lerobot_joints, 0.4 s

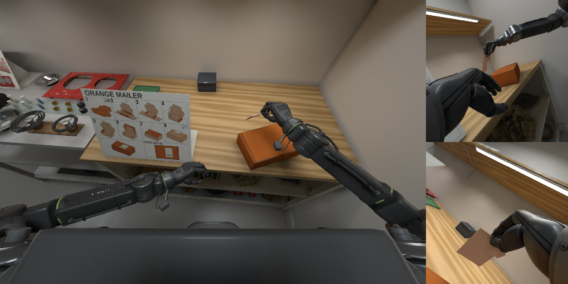R joints 8 58 -25 124 -4 -22 59, 529 -200 1060, 69 29 -67, 61 27 74, 0, tips 13 35 103, 17 44 105, 4 45 104, -10 40 101, -24 42 92. L joints 16 61 -68 128 -27 -3 86, 314 40 928, 7 -65 -75, -61 57 -55, 26, tips 13 -20 104, 17 -58 105, 3 -58 105, -10 -59 102, -23 -61 91. Torso joints 799. Base. Head 0 56. Camera 122 -2 1457, 56 0 -83, 0 -100 0
{"right_j1.pos": 8.2, "right_j2.pos": 57.8, "right_j3.pos": -25.0, "right_j4.pos": 124.4, "right_j5.pos": -3.6, "right_j6.pos": -21.9, "right_j7.pos": 58.7, "right_grip.pos": 0, "right_thumb_x.pos": 13.1, "right_thumb_y.pos": 35.3, "right_thumb_z.pos": 103.3, "right_index_x.pos": 17.2, "right_index_y.pos": 44.0, "right_index_z.pos": 105.2, "right_middle_x.pos": 4.0, "right_middle_y.pos": 45.0, "right_middle_z.pos": 103.7, "right_ring_x.pos": -10.2, "right_ring_y.pos": 40.0, "right_ring_z.pos": 101.1, "right_little_x.pos": -23.6, "right_little_y.pos": 42.0, "right_little_z.pos": 91.9, "left_j1.pos": 16.3, "left_j2.pos": 61.3, "left_j3.pos": -68.0, "left_j4.pos": 128.2, "left_j5.pos": -27.1, "left_j6.pos": -3.2, "left_j7.pos": 86.3, "left_grip.pos": 32, "left_thumb_x.pos": 12.9, "left_thumb_y.pos": -20.3, "left_thumb_z.pos": 104.3, "left_index_x.pos": 17.5, "left_index_y.pos": -58.4, "left_index_z.pos": 105.3, "left_middle_x.pos": 3.2, "left_middle_y.pos": -58.5, "left_middle_z.pos": 105.0, "left_ring_x.pos": -10.4, "left_ring_y.pos": -59.1, "left_ring_z.pos": 102.2, "left_little_x.pos": -22.7, "left_little_y.pos": -61.1, "left_little_z.pos": 91.4, "t1.pos": 798.6, "forward.pos": 0.0, "left.pos": 0.0, "turn_left.pos": 0.0, "pan.pos": 0.1, "tilt.pos": 56.0}

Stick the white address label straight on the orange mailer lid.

{"right_j1.pos": 9.2, "right_j2.pos": 57.5, "right_j3.pos": -25.8, "right_j4.pos": 123.9, "right_j5.pos": -3.4, "right_j6.pos": -22.1, "right_j7.pos": 58.3, "right_grip.pos": 0, "right_thumb_x.pos": 13.8, "right_thumb_y.pos": 41.6, "right_thumb_z.pos": 101.1, "right_index_x.pos": 16.9, "right_index_y.pos": 38.2, "right_index_z.pos": 102.5, "right_middle_x.pos": 4.1, "right_middle_y.pos": 42.5, "right_middle_z.pos": 102.4, "right_ring_x.pos": -10.2, "right_ring_y.pos": 39.9, "right_ring_z.pos": 101.0, "right_little_x.pos": -23.5, "right_little_y.pos": 42.0, "right_little_z.pos": 91.9, "left_j1.pos": 16.5, "left_j2.pos": 61.2, "left_j3.pos": -67.9, "left_j4.pos": 127.7, "left_j5.pos": -26.9, "left_j6.pos": -2.7, "left_j7.pos": 86.5, "left_grip.pos": 32, "left_thumb_x.pos": 13.0, "left_thumb_y.pos": -20.1, "left_thumb_z.pos": 104.4, "left_index_x.pos": 17.7, "left_index_y.pos": -58.7, "left_index_z.pos": 104.8, "left_middle_x.pos": 3.2, "left_middle_y.pos": -58.3, "left_middle_z.pos": 105.8, "left_ring_x.pos": -10.4, "left_ring_y.pos": -59.1, "left_ring_z.pos": 102.2, "left_little_x.pos": -22.7, "left_little_y.pos": -60.9, "left_little_z.pos": 91.4, "t1.pos": 798.6, "forward.pos": -29.0, "left.pos": -12.0, "turn_left.pos": -5.7, "pan.pos": 0.1, "tilt.pos": 56.0}
